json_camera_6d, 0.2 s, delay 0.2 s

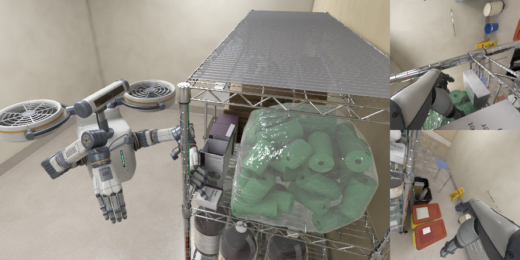R -251 239 807, 0 85 52, 48 46 -75, 96, tips 15 -12 123, 21 106 124, 4 106 125, -13 107 122, -28 104 102. L 53 188 834, 79 61 -7, 43 -47 77, 64, tips 15 8 124, 15 -99 126, 6 -44 74, -10 -40 66, -21 -39 60. Camera 2265, 0 -85 -52
{"right": {"position": [-0.251, 0.239, 0.807], "rotation": [0.877, -0.251, 0.409, 0.480, 0.457, -0.748], "gripper": 0.096, "thumb": [0.015, -0.012, 0.123], "index": [0.021, 0.106, 0.124], "middle": [0.004, 0.106, 0.125], "ring": [-0.013, 0.107, 0.122], "little": [-0.028, 0.104, 0.102]}, "left": {"position": [0.053, 0.188, 0.834], "rotation": [-0.441, 0.639, 0.630, 0.428, -0.468, 0.774], "gripper": 0.064, "thumb": [0.015, 0.008, 0.124], "index": [0.015, -0.099, 0.126], "middle": [0.006, -0.044, 0.074], "ring": [-0.010, -0.040, 0.066], "little": [-0.021, -0.039, 0.060]}}

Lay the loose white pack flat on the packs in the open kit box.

{"right": {"position": [-0.251, 0.239, 0.807], "rotation": [0.877, -0.251, 0.410, 0.480, 0.457, -0.748], "gripper": 0.096, "thumb": [0.015, -0.012, 0.123], "index": [0.021, 0.106, 0.124], "middle": [0.004, 0.106, 0.125], "ring": [-0.013, 0.107, 0.122], "little": [-0.028, 0.104, 0.102]}, "left": {"position": [0.050, 0.204, 0.845], "rotation": [-0.482, 0.615, 0.624, 0.412, -0.469, 0.781], "gripper": 0.064, "thumb": [0.015, 0.008, 0.125], "index": [0.015, -0.101, 0.125], "middle": [0.006, -0.044, 0.074], "ring": [-0.010, -0.040, 0.066], "little": [-0.021, -0.039, 0.060]}}
